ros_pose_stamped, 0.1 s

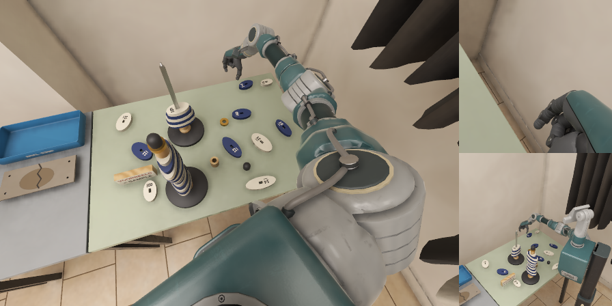R 673 -441 69, -1 8 -100, 98 19 1, 36, tips 15 11 124, 15 82 125, 7 43 74, -10 40 66, -21 40 60. Base. Head -34 63. Camera 107 -41 654, 37 -25 -89, -57 -82 0
pose: {position: {x: 0.6735, y: -0.4411, z: 0.0691}, orientation: {x: -0.636, y: -0.770, z: -0.029, w: 0.029}}
gripper: {position: 0.0364}
thumb: {thumb_x: 0.0150, thumb_y: 0.0111, thumb_z: 0.1244}
index: {index_x: 0.0149, index_y: 0.0819, index_z: 0.1253}
middle: {middle_x: 0.0066, middle_y: 0.0432, middle_z: 0.0738}
ring: {ring_x: -0.0097, ring_y: 0.0405, ring_z: 0.0662}
little: {little_x: -0.0214, little_y: 0.0395, little_z: 0.0596}
base: {forward: 0.0000, left: 0.0000, turn_left: 0.000}
head: {pan: -0.601, tilt: 1.101}

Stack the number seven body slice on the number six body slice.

pose: {position: {x: 0.6395, y: -0.4754, z: 0.0650}, orientation: {x: -0.650, y: -0.760, z: -0.010, w: 0.006}}
gripper: {position: 0.0368}
thumb: {thumb_x: 0.0149, thumb_y: 0.0106, thumb_z: 0.1244}
index: {index_x: 0.0149, index_y: 0.0821, index_z: 0.1253}
middle: {middle_x: 0.0066, middle_y: 0.0432, middle_z: 0.0739}
ring: {ring_x: -0.0097, ring_y: 0.0405, ring_z: 0.0663}
little: {little_x: -0.0208, little_y: 0.0396, little_z: 0.0589}
base: {forward: 0.0000, left: 0.0001, turn_left: 0.000}
